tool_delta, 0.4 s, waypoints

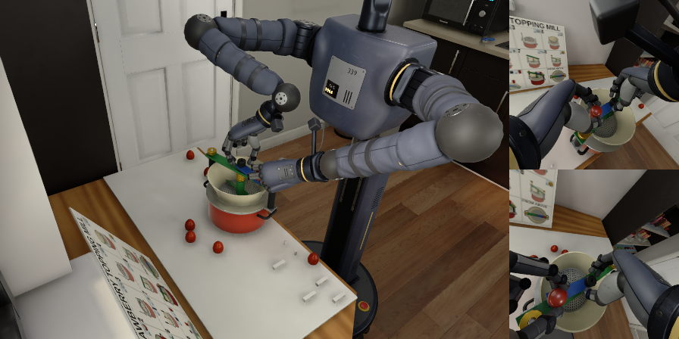R 1 614 878, 0 100 0, -100 0 7, 31, tips 15 23 124, 24 69 125, 6 69 125, -10 41 61, -22 40 55. L 55 603 820, -32 60 73, 91 0 40, 20, tips 15 -28 125, 24 -61 126, 6 -64 125, -10 -43 56, -22 -41 52. Camera 827, 4 59 81, 100 -6 0

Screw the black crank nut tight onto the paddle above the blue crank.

R499500499500500413499t500500500m500500500r500498505l500500503 L500500500500500500486t500490498i499506498m500504499r500500500l501500501
